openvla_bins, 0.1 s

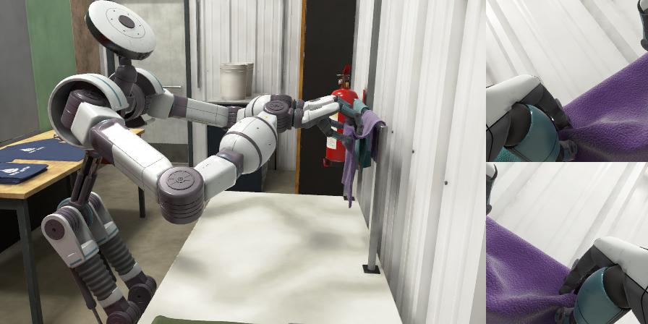R 349 -88 1390, 76 65 7, 64 -72 -28, 17, tips 22 40 152, 30 77 154, 6 79 154. L 377 -137 1578, 75 65 7, -64 71 28, 2, tips 22 -49 151, 29 -72 154, 6 -71 153. Base. Camera 1502, 0 -97 -26

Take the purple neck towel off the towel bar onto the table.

128 128 128 128 128 128 109 128 128 128 128 128 128 128 133 128 128 128 128 128 128 128 0 128 128 128 128 128 128 128 128 128 128 128 128
